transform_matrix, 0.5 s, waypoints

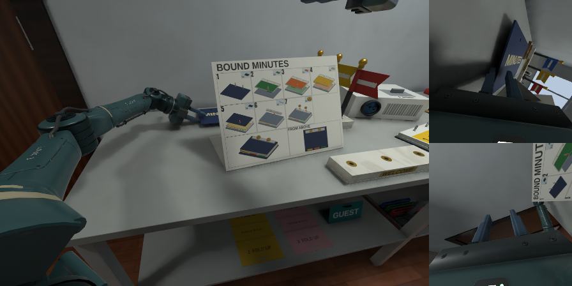R 540 91 414, 43 90 -9, -15 -3 -99, 40. L 672 422 25, 66 -56 -50, 39 -31 87, 23. Base. Head 29 34. Camera 106 43 351, 73 40 -56, 48 -87 0
right matrix: 0.889 -0.150 0.432 0.540 -0.441 -0.031 0.897 0.091 -0.121 -0.988 -0.094 0.414; gripper: 0.040
left matrix: 0.637 0.391 0.664 0.672 0.771 -0.311 -0.556 0.422 -0.011 0.866 -0.499 0.025; gripper: 0.023
base: 0.000 0.000 0.000
head: 0.506 0.593

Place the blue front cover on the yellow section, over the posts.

right matrix: 0.885 -0.158 0.438 0.542 -0.448 -0.032 0.894 0.092 -0.127 -0.987 -0.099 0.413
left matrix: 0.648 0.383 0.658 0.674 0.762 -0.319 -0.564 0.419 -0.006 0.867 -0.498 0.021; gripper: 0.000
base: 0.000 0.000 -0.001
head: 0.503 0.593
